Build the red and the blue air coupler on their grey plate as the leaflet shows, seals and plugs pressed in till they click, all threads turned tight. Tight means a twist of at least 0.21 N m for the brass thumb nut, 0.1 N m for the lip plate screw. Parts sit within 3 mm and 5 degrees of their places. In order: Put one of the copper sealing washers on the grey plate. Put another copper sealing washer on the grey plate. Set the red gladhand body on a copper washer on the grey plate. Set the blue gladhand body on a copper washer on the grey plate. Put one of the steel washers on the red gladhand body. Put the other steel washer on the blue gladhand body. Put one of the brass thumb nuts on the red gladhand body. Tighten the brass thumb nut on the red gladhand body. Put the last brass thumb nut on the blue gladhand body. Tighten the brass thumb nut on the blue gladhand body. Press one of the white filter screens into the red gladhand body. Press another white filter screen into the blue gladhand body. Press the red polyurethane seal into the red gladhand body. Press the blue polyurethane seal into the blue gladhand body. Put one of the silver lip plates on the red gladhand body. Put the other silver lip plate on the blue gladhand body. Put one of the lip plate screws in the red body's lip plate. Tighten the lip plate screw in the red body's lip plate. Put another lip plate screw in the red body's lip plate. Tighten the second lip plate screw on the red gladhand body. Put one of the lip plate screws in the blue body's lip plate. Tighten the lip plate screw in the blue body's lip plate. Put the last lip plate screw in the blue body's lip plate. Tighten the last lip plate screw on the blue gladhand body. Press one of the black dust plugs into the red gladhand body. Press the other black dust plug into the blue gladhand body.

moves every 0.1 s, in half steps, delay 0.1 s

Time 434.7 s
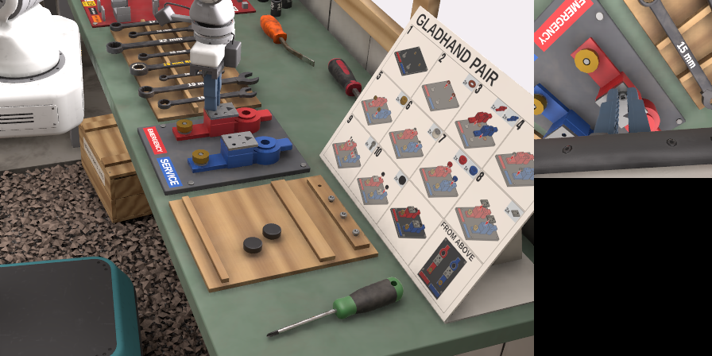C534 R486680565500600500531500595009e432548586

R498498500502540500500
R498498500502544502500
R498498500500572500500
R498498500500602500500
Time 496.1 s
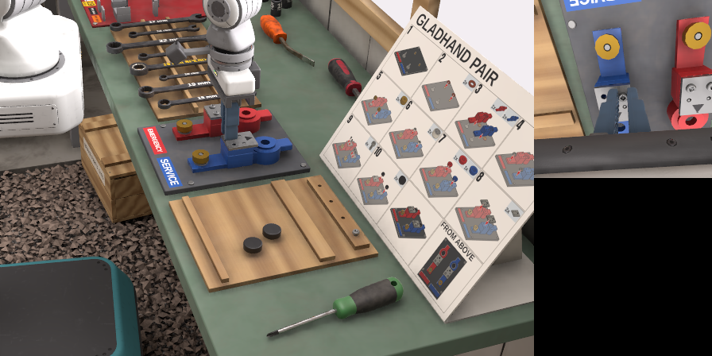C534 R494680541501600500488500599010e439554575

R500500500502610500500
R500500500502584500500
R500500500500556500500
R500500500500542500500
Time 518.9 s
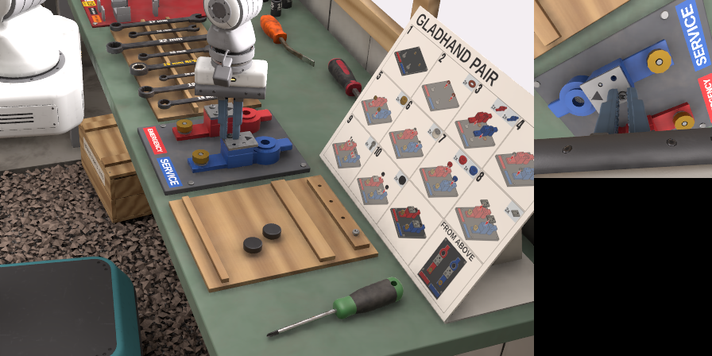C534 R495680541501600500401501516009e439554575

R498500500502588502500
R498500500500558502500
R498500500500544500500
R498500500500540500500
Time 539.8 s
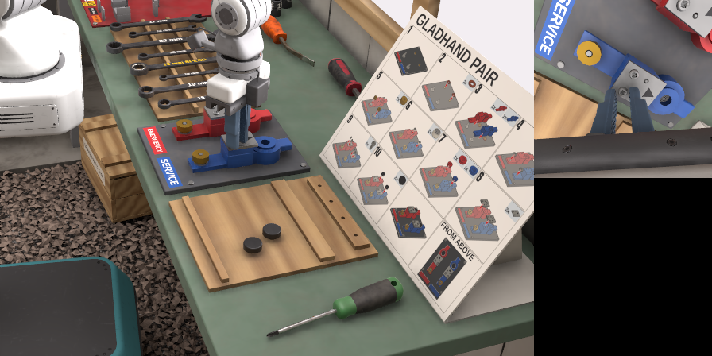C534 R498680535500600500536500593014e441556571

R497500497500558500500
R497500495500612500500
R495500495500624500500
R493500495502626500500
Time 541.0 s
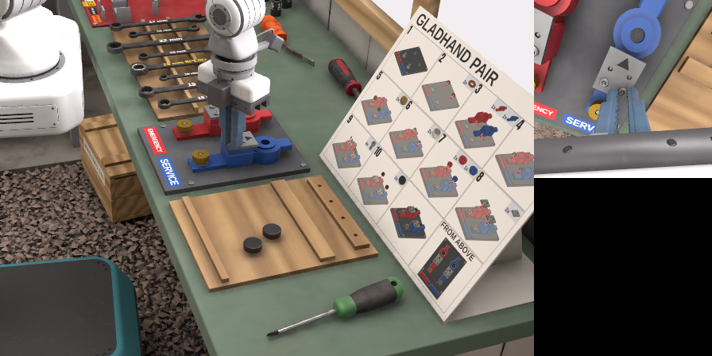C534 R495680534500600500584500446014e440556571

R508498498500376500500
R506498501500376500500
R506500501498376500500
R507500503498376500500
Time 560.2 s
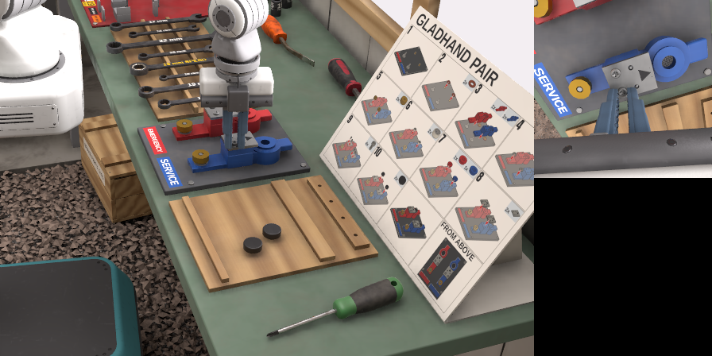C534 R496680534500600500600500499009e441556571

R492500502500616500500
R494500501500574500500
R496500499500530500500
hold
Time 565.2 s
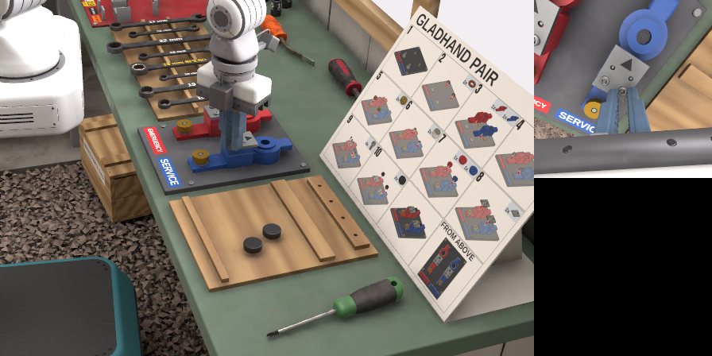C534 R495680534500600500575500434010e440556571

hold
hold
R498500500500500500510
R498500500500500500505
hold
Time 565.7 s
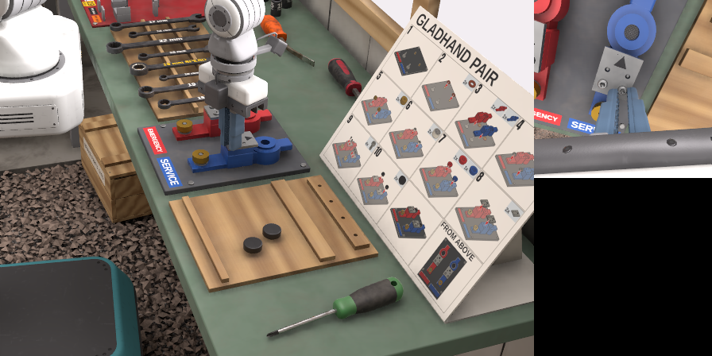C534 R495680534500600500570500429009e440556571

hold
R500500500500490500500
R504500499500450500500
R505500497500408500500
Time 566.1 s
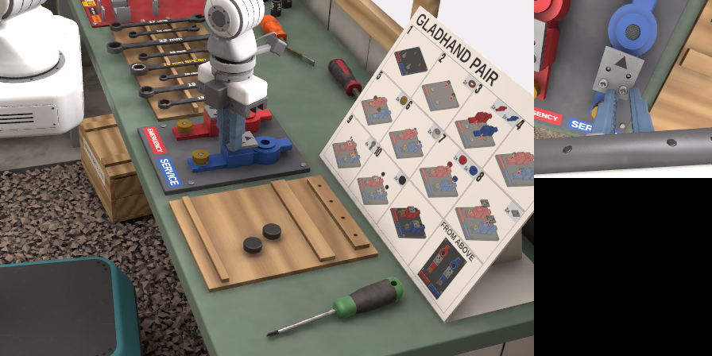C534 R495680535500600500575500433014e440556571

R505500497500388500500
R506500499500384500500
R506500501500384500500
R506500501500396500486
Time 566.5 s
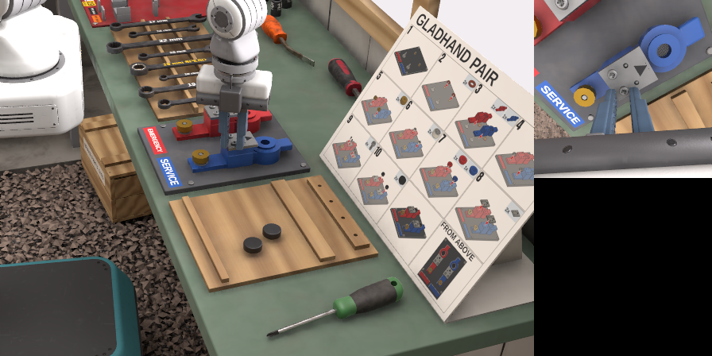C534 R496680534500600501600500507014e441557571

R504500499500436500500
R500500500500476500500
hold
R498500498500508500500
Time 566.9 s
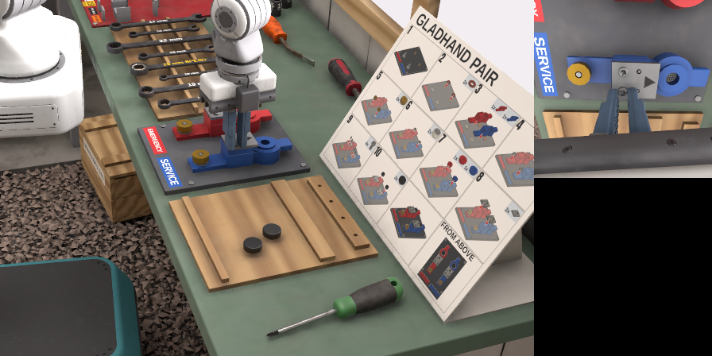C534 R497680534500600501589500545010e441557571

R496500499500538500500
R493500497500570500500
R493500497500586500500
R494500499500590500500
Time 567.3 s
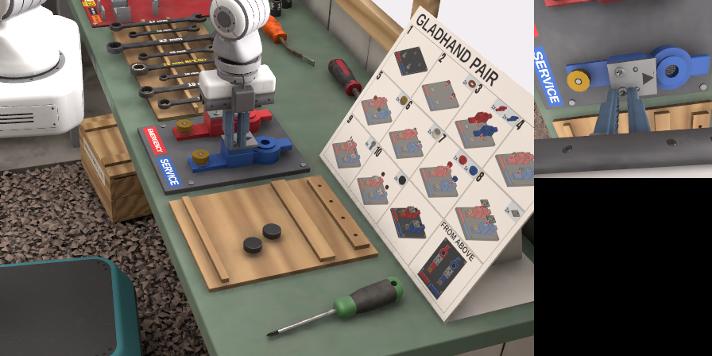C534 R497680534500600501599499514010e441557570

R492500500500590502500
R492500502500590502500
R492500502500588502500
R495500503500580500500
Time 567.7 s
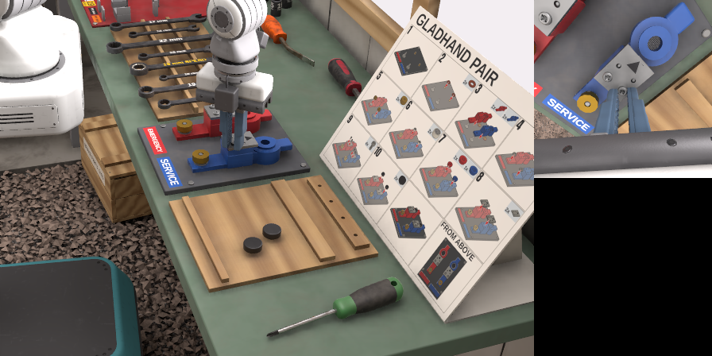C534 R496680534500600501591500460010e440556571

R497500503500550500500
hold
hold
R498500500500502500510
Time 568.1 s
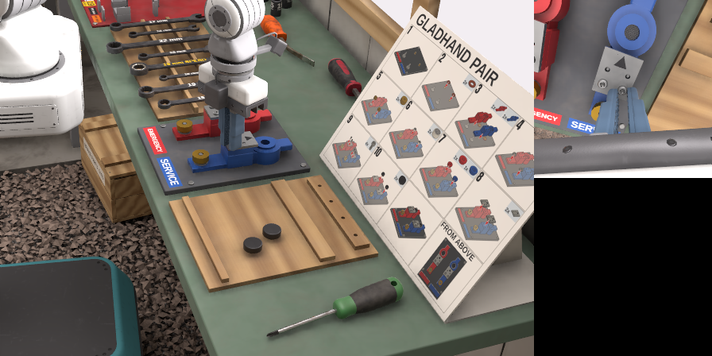C534 R495680534500600500570500429009e440556571

R498500500500502500505
hold
hold
hold
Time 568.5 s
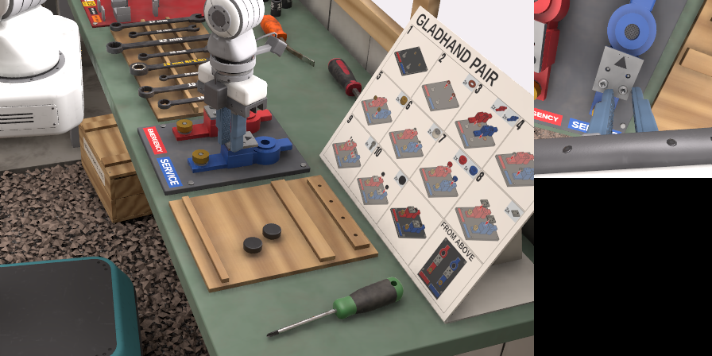C534 R495680535500600500570500428014e440556571

R500496500
R500490500
R505482493500492500500
R508476480500482500500
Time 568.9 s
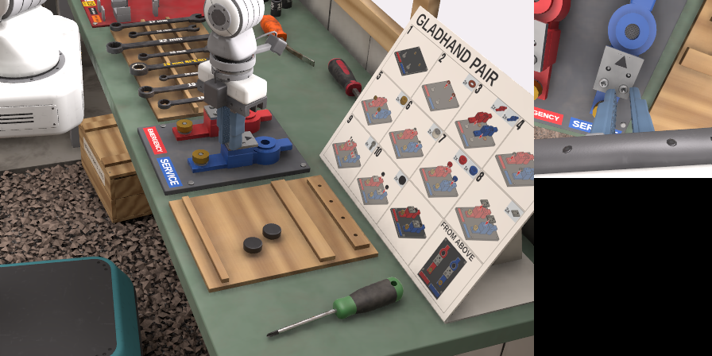C534 R495679535500600500570500429014e439555571

R510480471500464500500
R510488469500442500520
R513496466500428500500
R514498462500426500500
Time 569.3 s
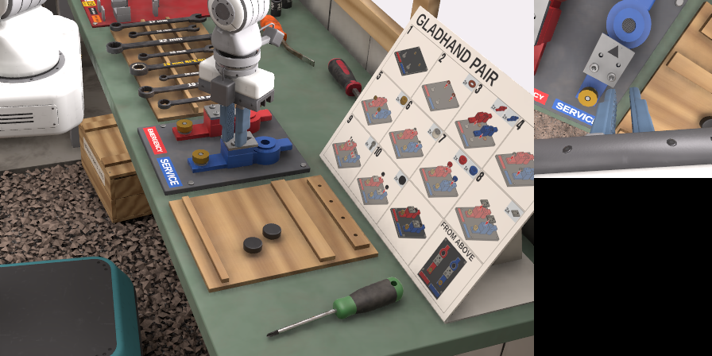C534 R497676529500600501589500455014e440557569

R514500460500426500500
R516500458500424500500
R516500458500424500500
R516500458498424500500
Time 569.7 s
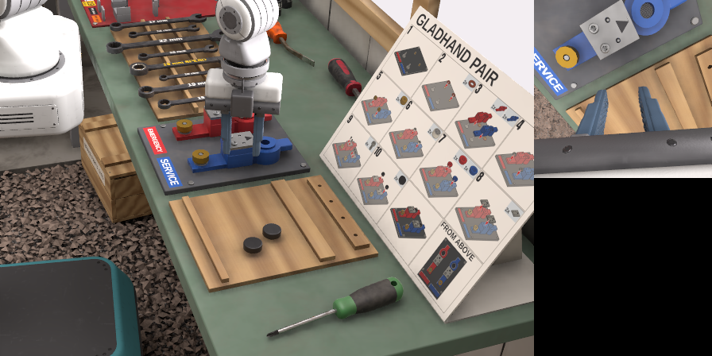C534 R500676520500600501600500508034e442560564

R516500458498424498500
R515500456500424500500
R515500456500424500500
R518500457500424500500
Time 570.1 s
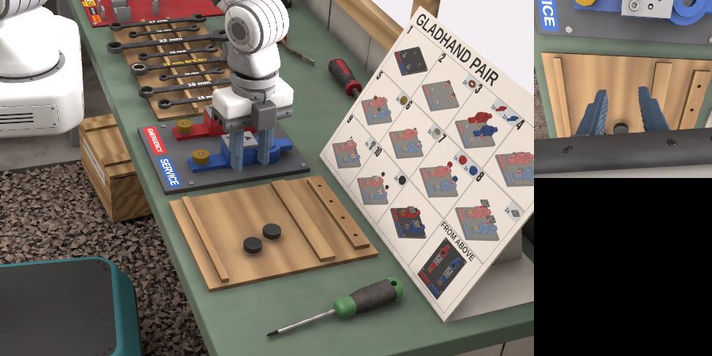C534 R504676511500600501581500559034e445565559

R516498458500424500500
R515500456500426498500
R516502458500426498500
R516500460498424500500
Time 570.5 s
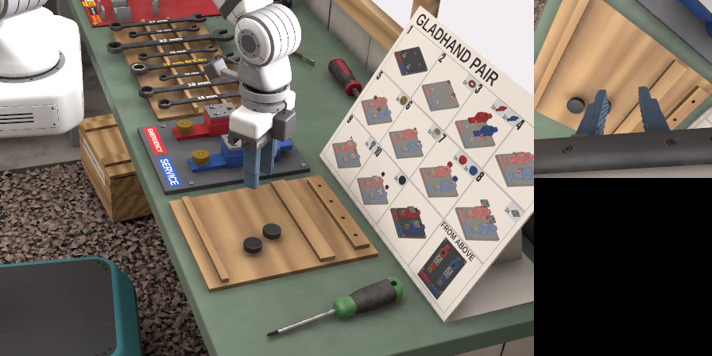C534 R507676502500600501539499592034e448569554

R514502462498424500500
R513506465500424500500
R512514469500434500500
R512522471500450498500
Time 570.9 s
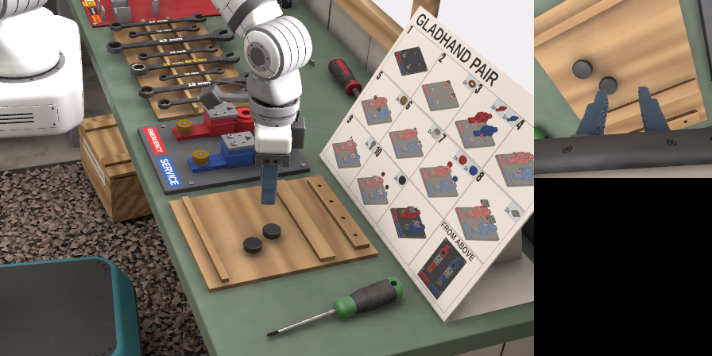C534 R510677494500600501485499599034e451575549

R508532478500472498500
R503542487498488500500
R501536496
R502520500500500500500
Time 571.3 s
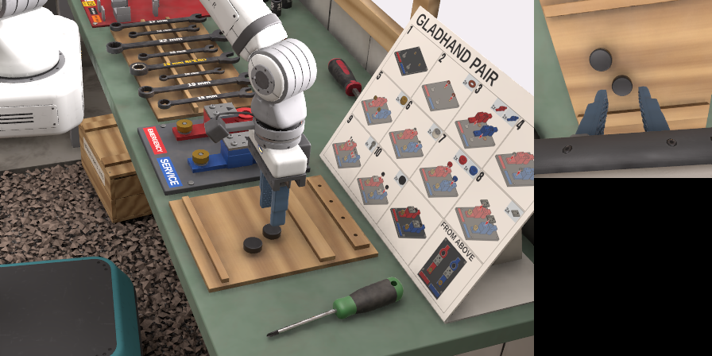C534 R511684490500600501467499594034e453580546

R500506500
hold
hold
hold
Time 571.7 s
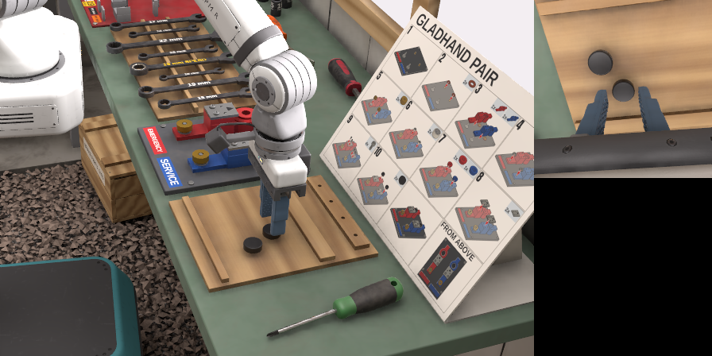C534 R512686490500600501467499594034e453580545

R498506500
R498512500
R498518500
R500520500
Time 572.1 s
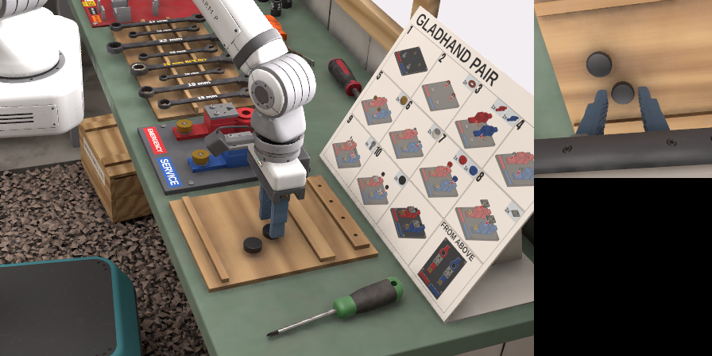C534 R511687490500600501467499594034e453581545

R500514500
hold
hold
R500500500500500498475
R500500500
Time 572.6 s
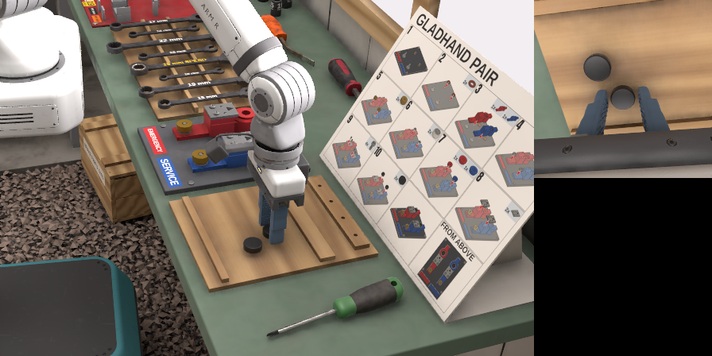C534 R511690490500600501467499594034e454582545

hold
hold
hold
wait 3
R500488500
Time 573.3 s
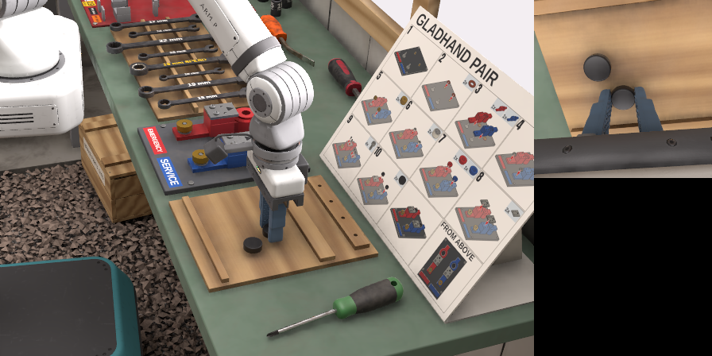C534 R511690490501600501467500595026e454582545

R500472502
R498440511
R497418523
R492430557
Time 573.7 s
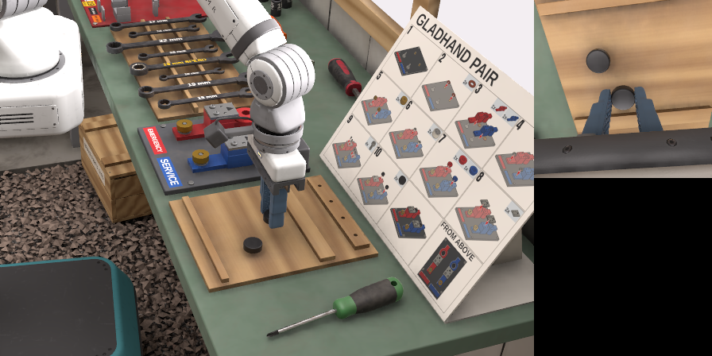C534 R511681492501600500467500595026e452579546

R487460593500500502500
R485484612
R484494616
R483500614
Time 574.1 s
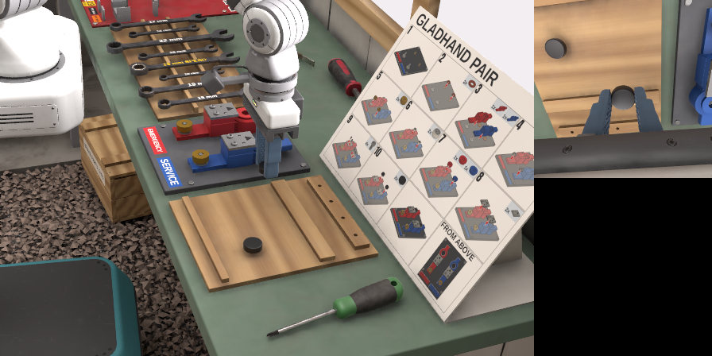C534 R508673514500600500467500595026e446564561

R486500615
R486500615
R484500616
R484500616
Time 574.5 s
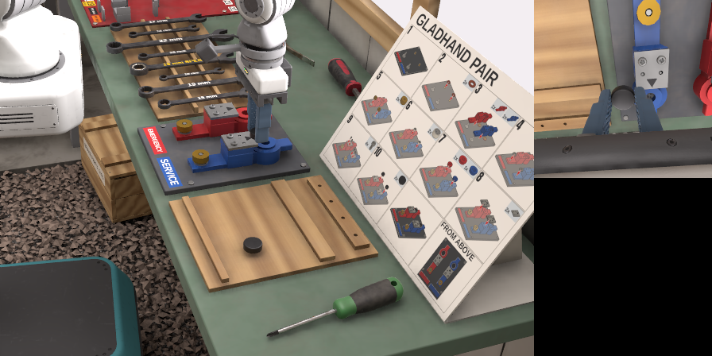C534 R505674538500600500467500595026e442556574

R484500616
R483504614
R486510605
R491526573
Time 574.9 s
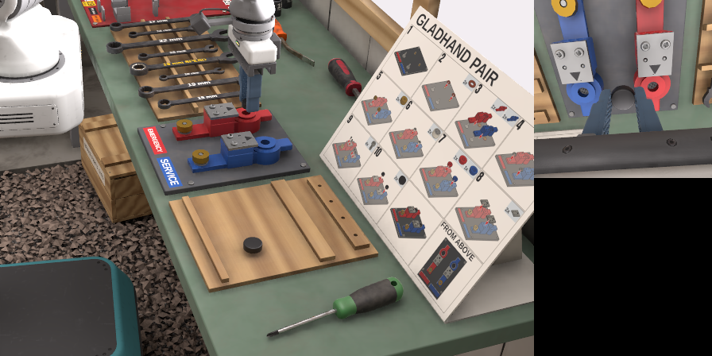C534 R501675562500600500467500595025e438551585

R496538540
R499530513
R499516504
hold
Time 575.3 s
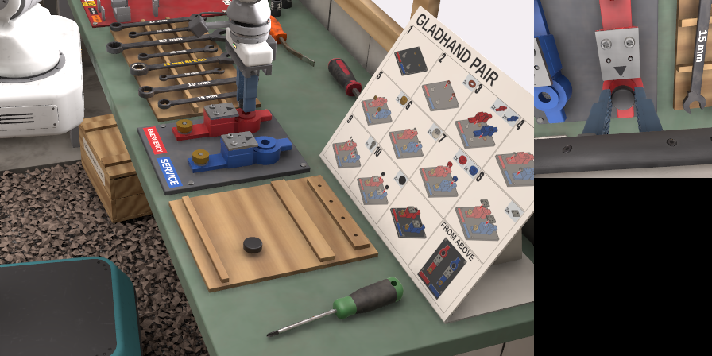C534 R501680567500600500467500595025e441553586

hold
hold
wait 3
R500502498
R500506498
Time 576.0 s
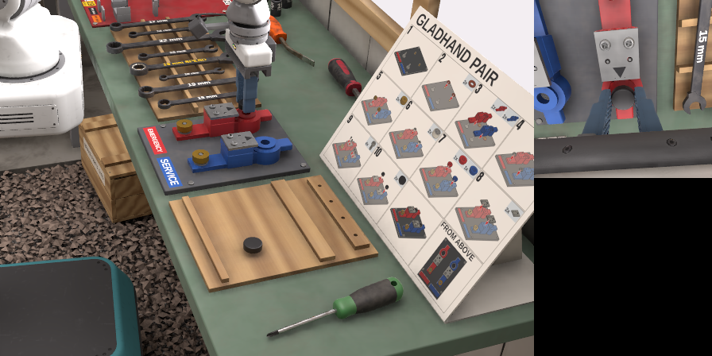C534 R501681567500600500467500595025e441553586

R500508500
R500510502
R500512500
R500512500
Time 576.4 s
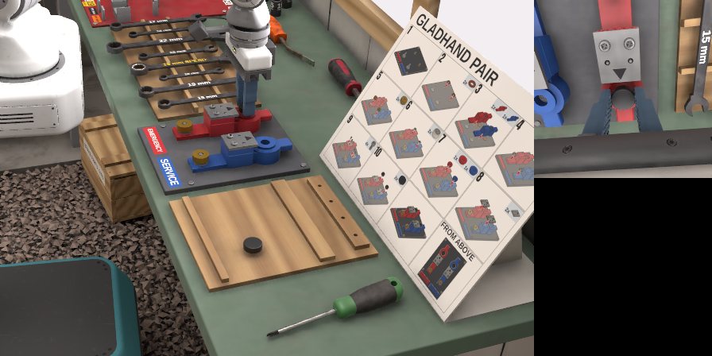C534 R501683567500600500467500595025e443554585

R500512500
R500514500
R500520500
R500524500
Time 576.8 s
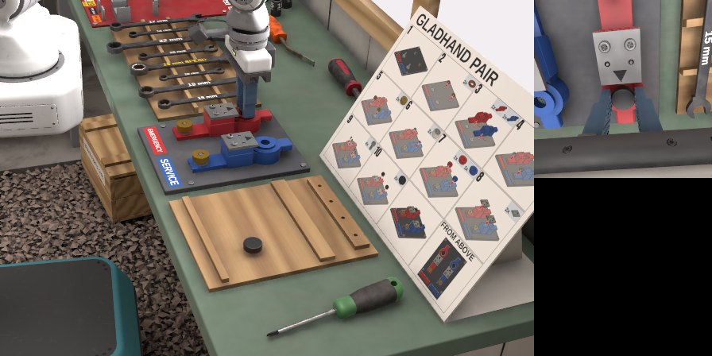C534 R501683567500600500467500595025e443554585

R500526500
hold
hold
R498512500
R498502500500500500510
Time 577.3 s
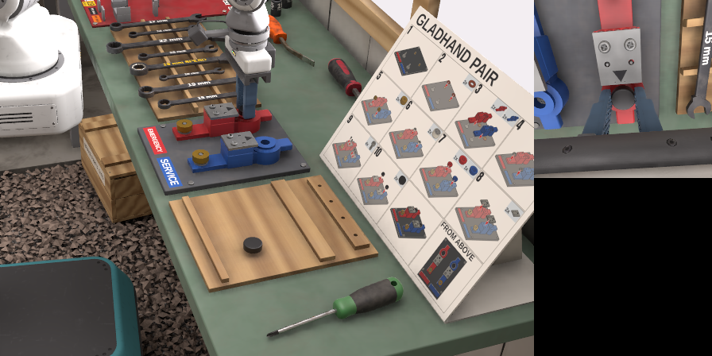C534 R501683567500600500467500595025e443554585

R498500500500500500509
hold
hold
R500498500
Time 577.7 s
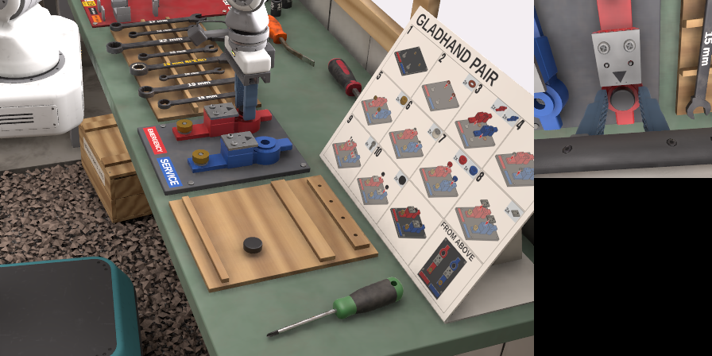C534 R501683567500600501467500595034e443554585

R500490500
R501478496
R502464471
R502458442
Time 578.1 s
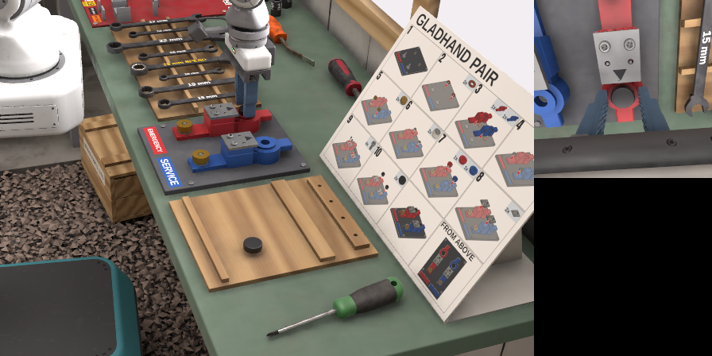C534 R501680566500600500467500595034e440553585

R503470416
R504488401
R504500393
R503502391
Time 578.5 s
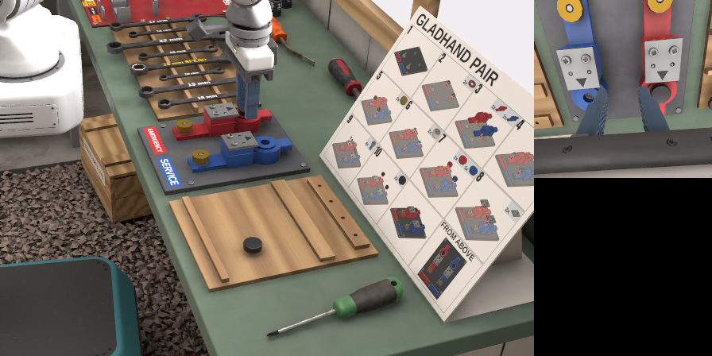C534 R502675548500600501467499595034e440554577

R504500393
R504500393
R506500392
R506500392
